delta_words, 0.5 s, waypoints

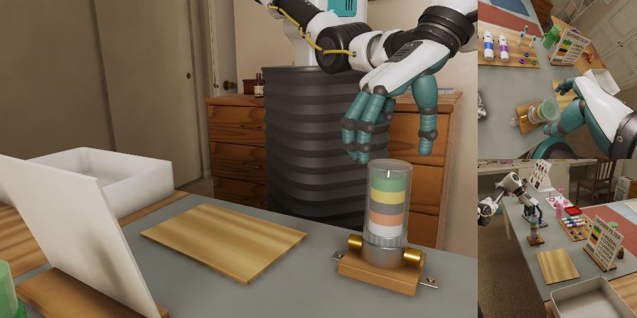R 196 119 442, 0 100 -1, -98 0 -18, 78, tips 14 0 124, 24 93 126, 7 94 126, -10 41 62, -22 40 55. Camera 296, -1 27 96, 100 5 0

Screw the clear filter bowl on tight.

R up 50 away 1 tipaway 0 open 1t501500500i500500500m500500500r500500503l501498504
